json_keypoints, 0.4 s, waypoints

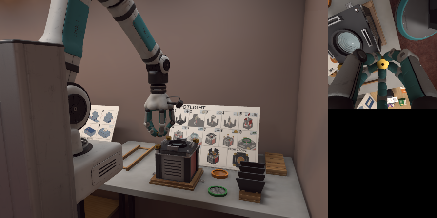R 463 -89 1013, 0 0 -100, -29 96 0, 20, tips 0 -17 146, 17 -6 146, 10 15 145, -10 14 146, -16 -5 146. Base. Camera -399 -443 1262, 92 36 -17, 36 -93 -1
{"arm": {"points": [462.7, -89.3, 1132.6, 468.9, -107.9, 1012.6, 457.5, -69.9, 1012.7], "thumb": [0.0, -17.4, 146.2], "index": [17.4, -6.0, 145.9], "middle": [10.3, 15.5, 145.4], "ring": [-10.4, 14.1, 145.7], "little": [-16.4, -4.7, 145.9]}, "base": [0.0, 0.0, 0.000]}

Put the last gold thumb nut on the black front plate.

{"arm": {"points": [481.1, -182.8, 1134.6, 490.7, -191.1, 1014.6, 471.7, -174.5, 1014.6], "thumb": [0.0, -3.7, 138.9], "index": [-1.4, 0.8, 134.2], "middle": [-0.2, -0.6, 134.7], "ring": [0.7, -1.7, 134.7], "little": [3.4, 0.4, 133.1]}, "base": [-0.2, 0.2, 0.000]}
